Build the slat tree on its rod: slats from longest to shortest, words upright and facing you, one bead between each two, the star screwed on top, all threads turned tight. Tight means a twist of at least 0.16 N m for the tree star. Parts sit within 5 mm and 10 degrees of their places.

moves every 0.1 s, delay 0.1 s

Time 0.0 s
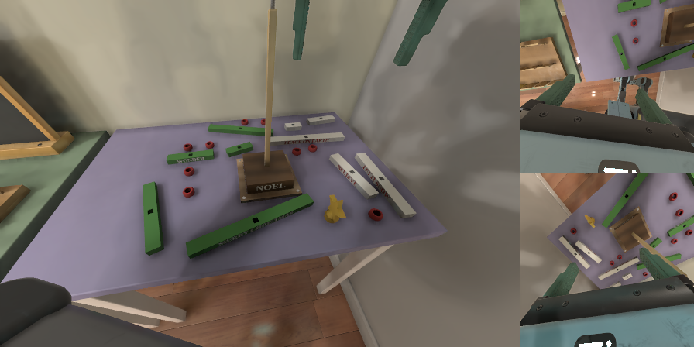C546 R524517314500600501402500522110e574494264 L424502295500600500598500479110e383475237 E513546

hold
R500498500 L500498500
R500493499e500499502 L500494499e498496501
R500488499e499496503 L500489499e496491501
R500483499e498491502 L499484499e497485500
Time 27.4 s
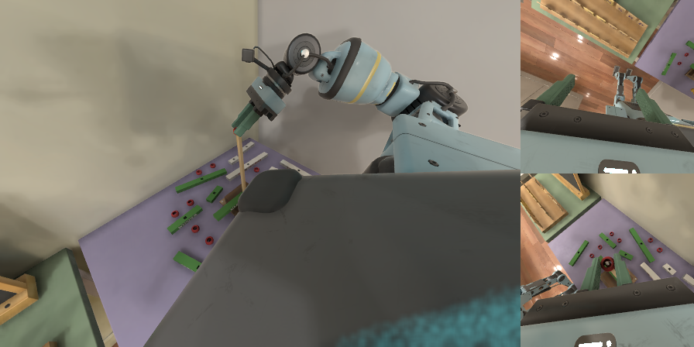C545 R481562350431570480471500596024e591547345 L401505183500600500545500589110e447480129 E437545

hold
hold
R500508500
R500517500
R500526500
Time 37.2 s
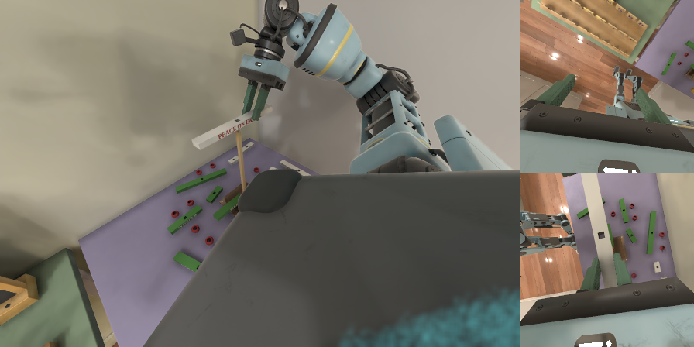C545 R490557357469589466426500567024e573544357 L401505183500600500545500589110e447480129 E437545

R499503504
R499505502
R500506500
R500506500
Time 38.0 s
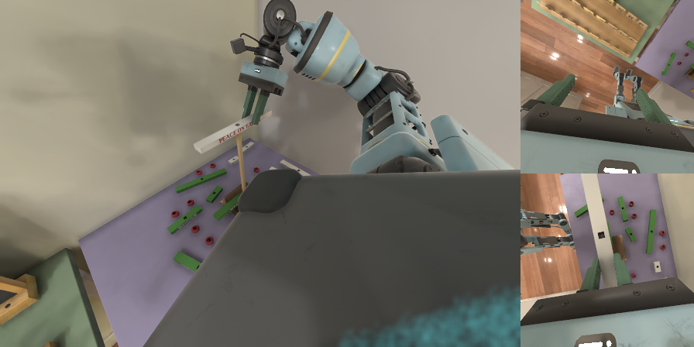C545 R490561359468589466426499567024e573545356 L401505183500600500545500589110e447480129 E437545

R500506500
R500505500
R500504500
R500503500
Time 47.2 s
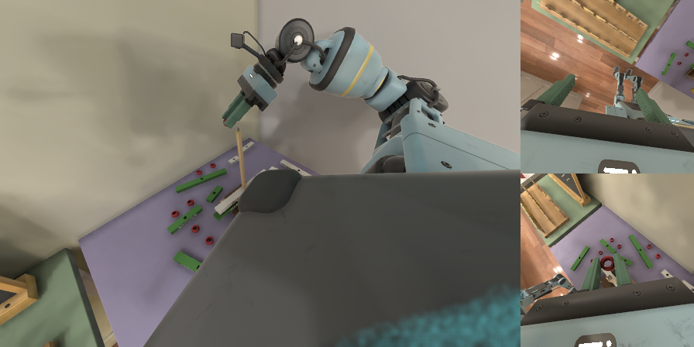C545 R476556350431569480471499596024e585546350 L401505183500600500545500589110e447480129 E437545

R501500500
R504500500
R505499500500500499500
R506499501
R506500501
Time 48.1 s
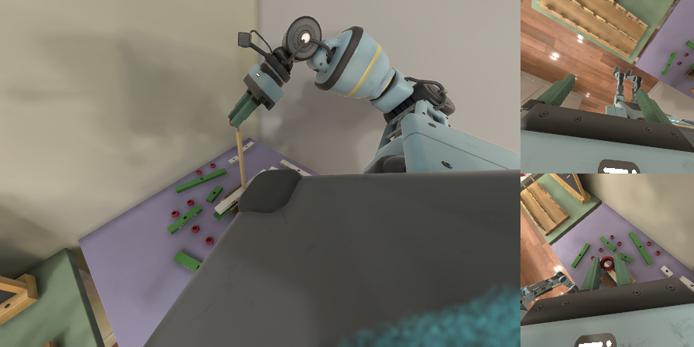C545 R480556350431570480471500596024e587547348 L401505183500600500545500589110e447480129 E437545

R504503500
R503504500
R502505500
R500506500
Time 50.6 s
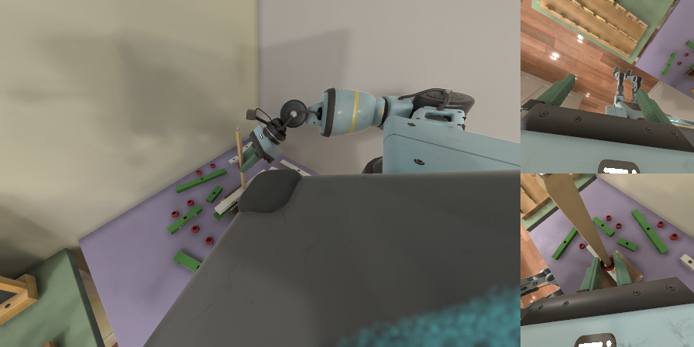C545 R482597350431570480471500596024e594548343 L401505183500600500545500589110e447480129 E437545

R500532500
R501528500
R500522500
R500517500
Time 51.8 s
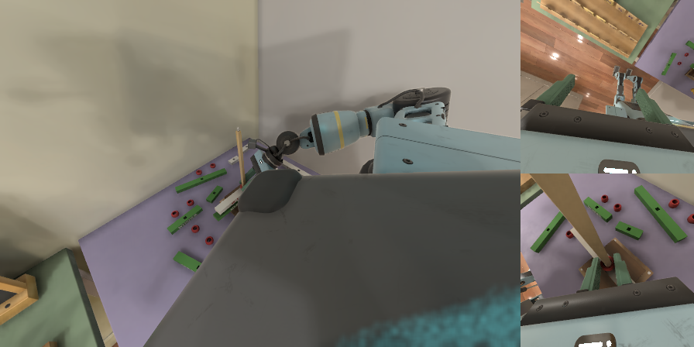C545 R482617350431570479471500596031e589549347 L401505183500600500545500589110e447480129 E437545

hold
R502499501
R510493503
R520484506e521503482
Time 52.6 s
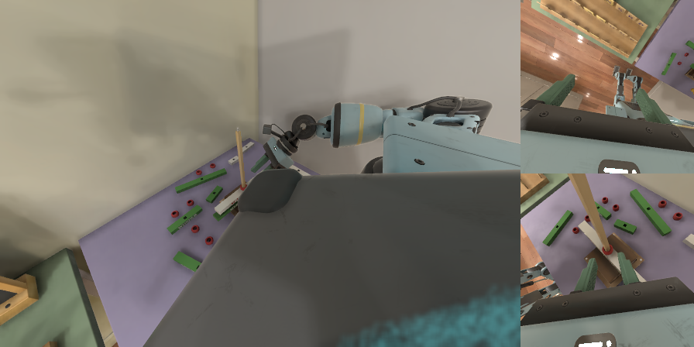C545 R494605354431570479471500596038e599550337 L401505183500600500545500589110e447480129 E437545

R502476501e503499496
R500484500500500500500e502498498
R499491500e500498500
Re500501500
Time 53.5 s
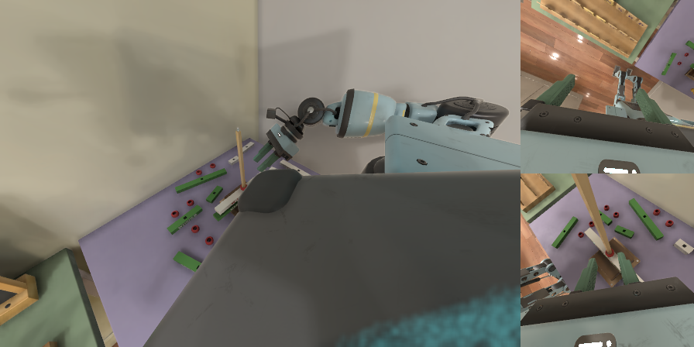C545 R495596354431570479471500596038e602549333 L401505183500600500545500589110e447480129 E437545

B501500456
B501500444
B501500440
B501501444
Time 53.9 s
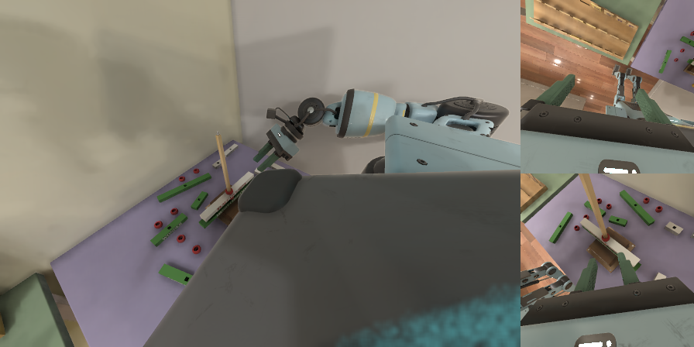C545 R495596354431570479471500596038e602549333 L401505183500600500545500589110e447480129 E437545

B501501455
B501500471
hold
hold
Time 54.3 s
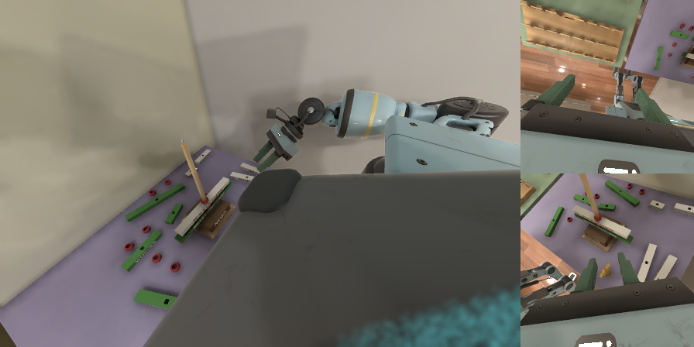C545 R495596354431570479471500596038e602549334 L401505183500600500545500589110e447480129 E437545

hold
hold
hold
hold
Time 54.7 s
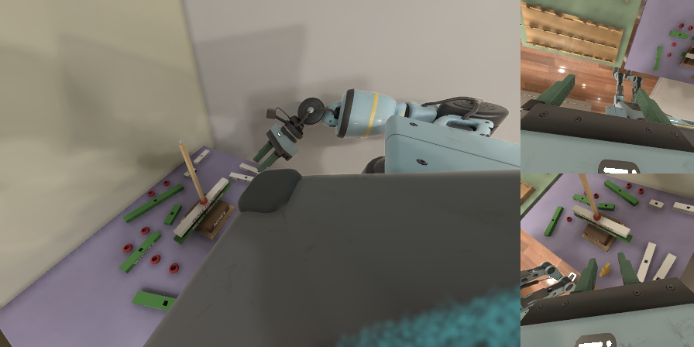C545 R495596354431570479471500596038e602549333 L401505183500600500545500589110e447480129 E437545

R487502500500497499500
R471504499501494498500
R455506499501491497500
R445508499502489496500
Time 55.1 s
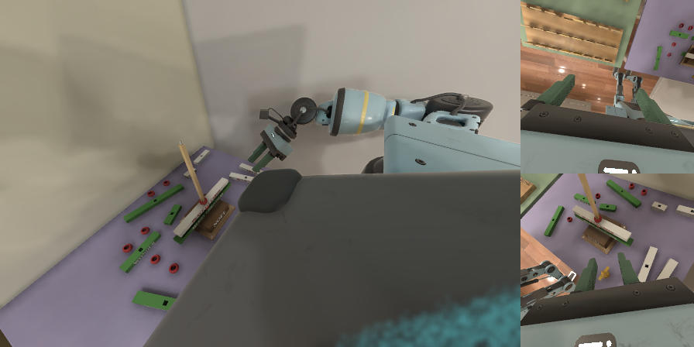C545 R489597354433571477467500594038e597549340 L401505183500600500545500589110e447480129 E437545

R440510499502488495500
R439511500503488495500
R439513501504489495500
R440515502505490494500e425497522
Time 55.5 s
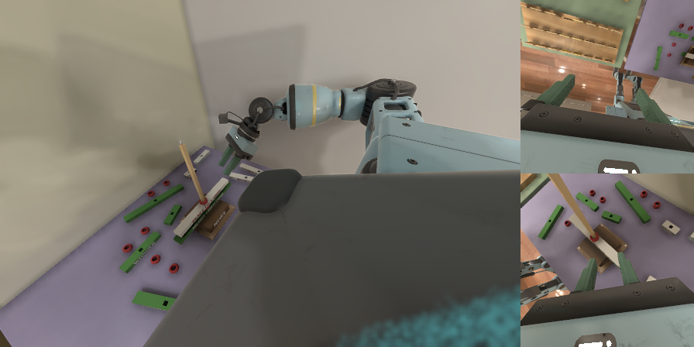C545 R464601354444576468451500587038e570547358 L401505183500600500545500589110e447480129 E437545

R441517503505491494500
R441517505505491494500
R441519505505491494500
R441518505505492495500
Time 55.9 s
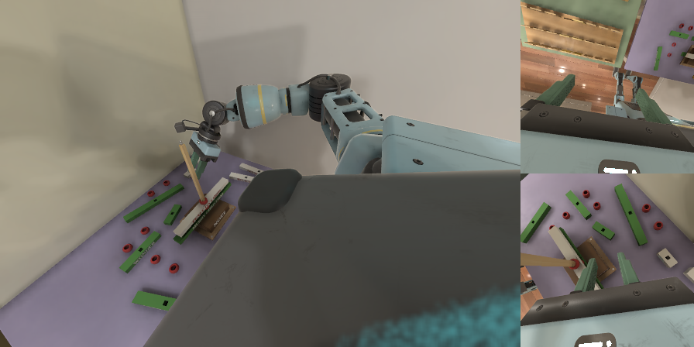C545 R437608355456583465438500579038e536547364 L401505183500600500545500589110e447480129 E437545

R445518505504493497500
R450520505504494498500
R462523504503496498500
R473524503502497499500
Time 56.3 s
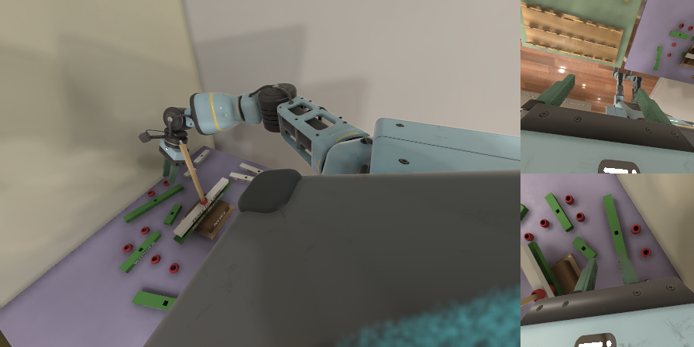C545 R413616357465587466429499571038e506552358 L401505183500600500545500589110e447480129 E437545

R485522503
R494517502501499500500
R499509501
hold
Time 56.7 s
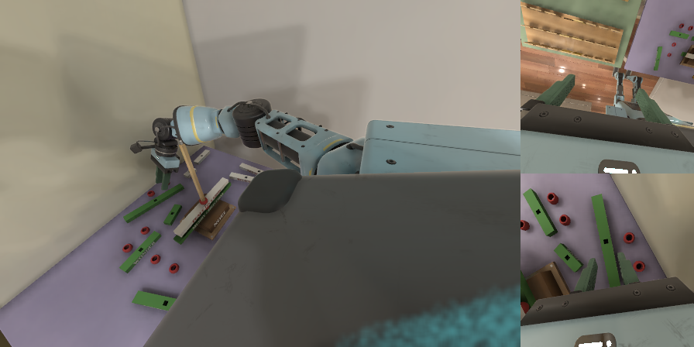C545 R406625358468589467427499568038e494558351 L401505183500600500545500589110e447480129 E437545

hold
hold
R500509501
R500517500
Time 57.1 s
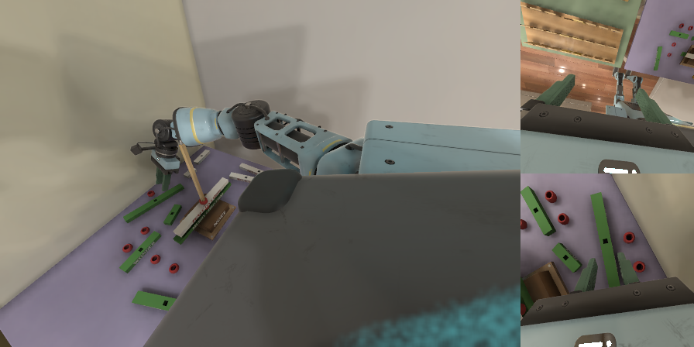C545 R405626358468589467427499568038e493558351 L401505183500600500545500589110e447480129 E437545

R500521500
R499519500
R500518500
R500514500
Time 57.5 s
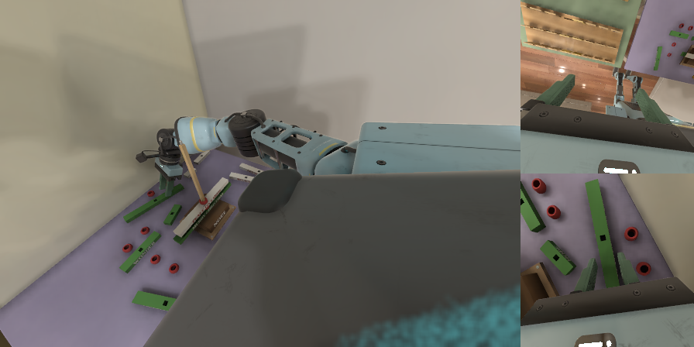C545 R405635358468589467427499568038e491563348 L401505183500600500545500589110e447480129 E437545

R500509500
R499505500
hold
R500501500500501500474
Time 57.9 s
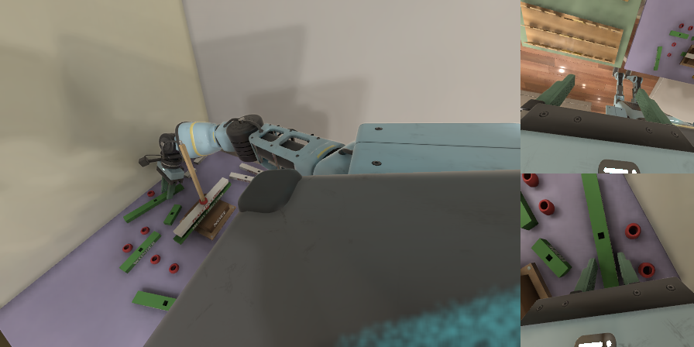C545 R405639358468589467427499568038e490565347 L401505183500600500545500589110e447480129 E437545

hold
R501500500500500500500
hold
R500497500
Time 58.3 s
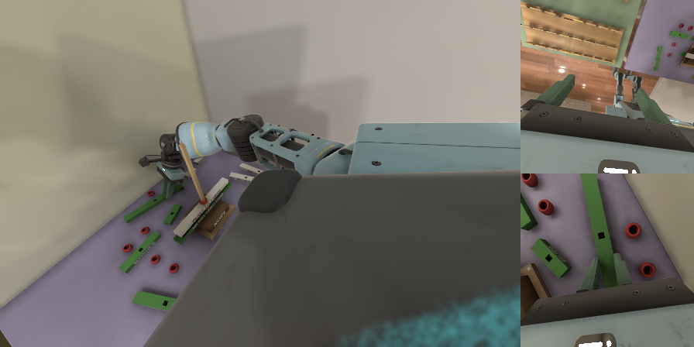C545 R405639358468589467427499569024e490565347 L401505183500600500545500589110e447480129 E437545

R501486500500501500500
R502471500500502500500e511478512
R506456499501507499500
R511447497502513497500
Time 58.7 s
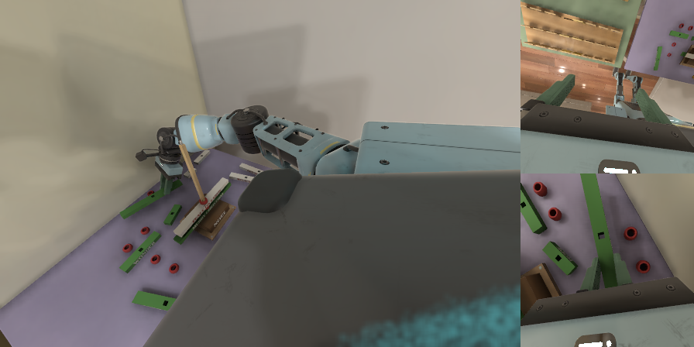C545 R406630358467589468429499571024e493561350 L401505183500600500545500589110e447480129 E437545

R515449496503517496500
R517454495503520495500
R519461494502522495500
R520465494501524494500
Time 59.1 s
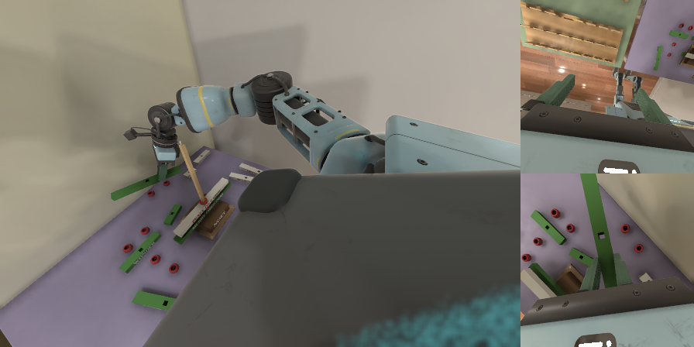C545 R412609356465592482451498587024e505544358 L401505183500600500545500589110e447480129 E437545

R520467495501526494500
R519466495501527494500
R518466495500529494500e512472498
R517467495500530495500
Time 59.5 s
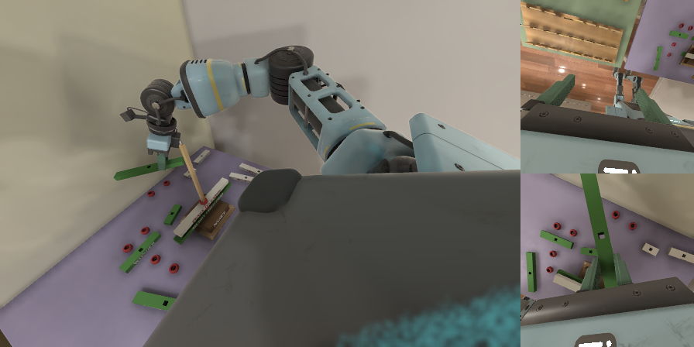C545 R421594354468595497488499599024e514532360 L401505183500600500545500589110e447480129 E437545

R515468495499531496500
R512468496499532497500
R510470496499532498500
R509471496500531499500
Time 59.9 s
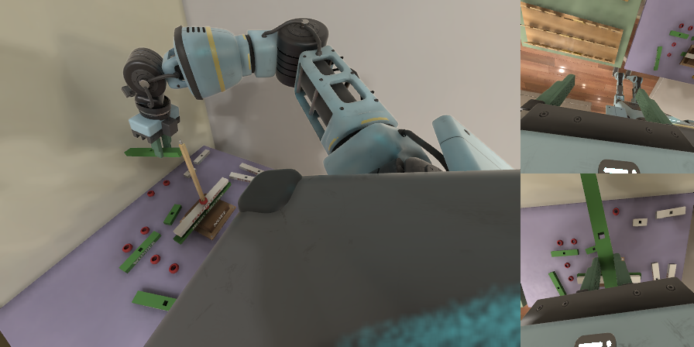C545 R427579352474596510535500594024e517522358 L401505183500600500545500589110e447480129 E437545

R508472497500531500500e498479492
R507473497500531500500e496484493
R506474496500531500500e493490494
R505477496501532501500e491491493
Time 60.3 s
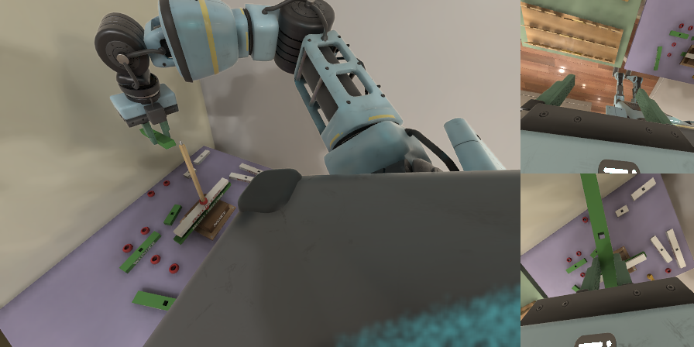C545 R431568350482596520574500568024e516514355 L401505183500600500545500589110e447480129 E437545

R504477496502532501500e490486490
R504479496503531501500e489483488
R504481494504531501500
R503484493505531501500
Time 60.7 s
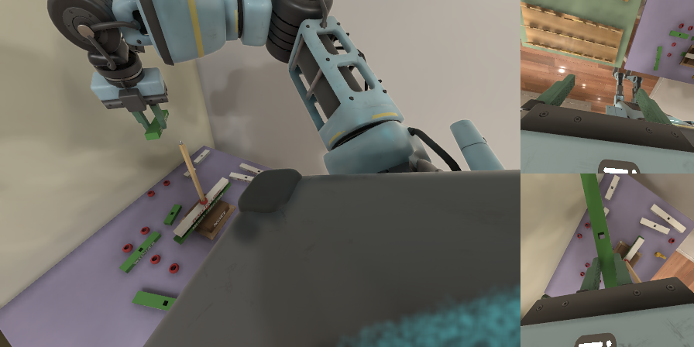C545 R433558348492595530597500526024e512509351 L401505183500600500545500589110e447480129 E437545

R503487493507531500500
R503490491508530499500
R506494486507528499500
R510498483506525498500
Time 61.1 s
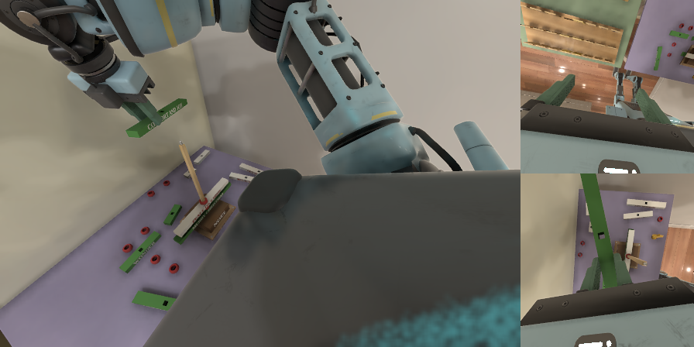C545 R434552344508591540598500480024e505503344 L401505183500600500545500589110e447480129 E437545

R515505479505519498500
R517510477503513499500e497493493
R515511481501507499500e500496497
R511508487
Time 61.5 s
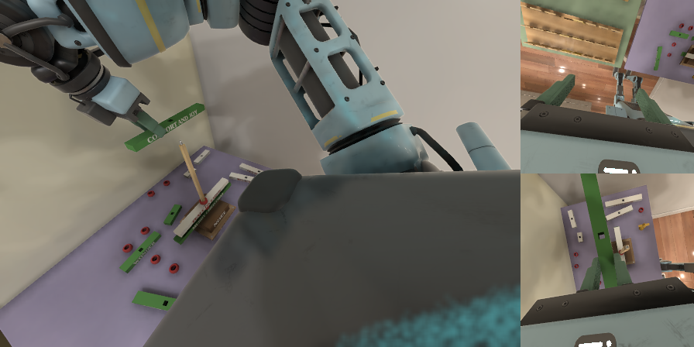C545 R440555335520589542590500456024e501500340 L401505183500600500545500589110e447480129 E437545

R505504493500501500500
R501501498
hold
hold
R501500499
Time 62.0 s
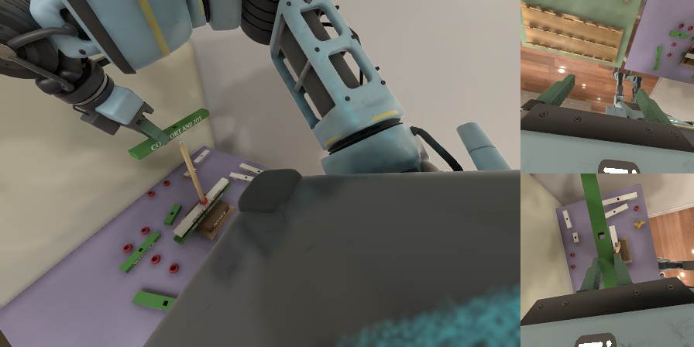C545 R442557333521589542589500454024e501500340 L401505183500600500545500589110e447480129 E437545

R502500497
R502500496
R502500496
R502500495
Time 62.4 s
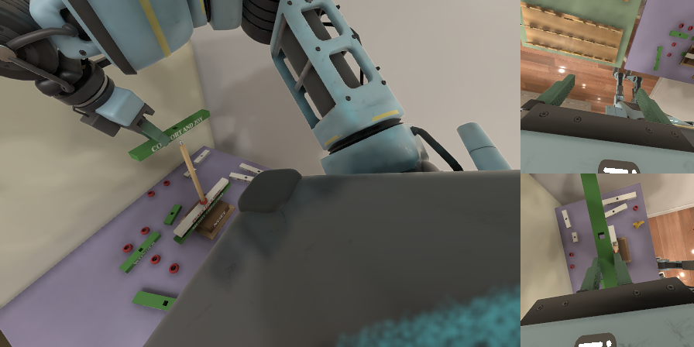C545 R443557332521589541589500455024e502499340 L401505183500600500545500589110e447480129 E437545

R503500495
R503500496
R502500496
R502500495
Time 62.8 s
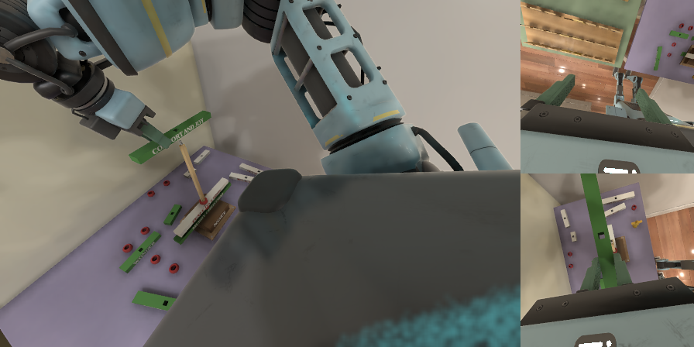C545 R444557330521589542589500455024e502499340 L401505183500600500545500589110e447480129 E437545

R503500495
R503500495
R503500496
R502502497
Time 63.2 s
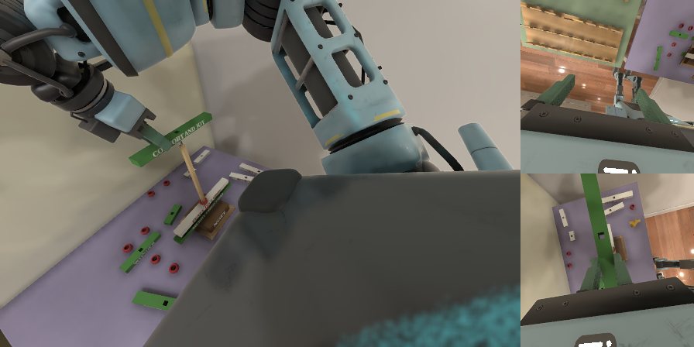C545 R445557327521589542589500455024e502498340 L401505183500600500545500589110e447480129 E437545

R501504498
R500505499
R500505499
R500505499
